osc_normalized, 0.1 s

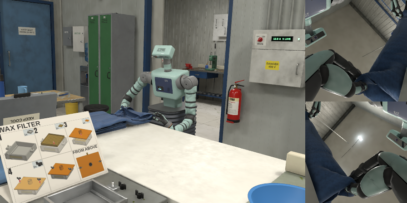R 438 -153 851, 85 40 35, -53 55 65, 2, tips 13 30 105, 18 45 106, 4 45 106. L 435 173 849, 86 -39 34, 51 56 -65, 2, tips 13 -30 105, 17 -45 106, 3 -44 105. Base. Camera 2064 1620 1386, -73 -66 -19, -67 74 3

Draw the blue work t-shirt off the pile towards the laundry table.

[0.000, 0.000, 0.000, 0.000, 0.000, 0.000, 0.72, 0.000, 0.000, 0.000, 0.001, 0.010, -0.002, 0.000, 0.000, 0.000, 0.000, 0.000, 0.000, 0.000, 0.000, 0.000, 0.73, 0.000, 0.000, 0.000, 0.002, -0.009, 0.000, 0.004, -0.006, -0.001, 0.000, 0.000, 0.000]
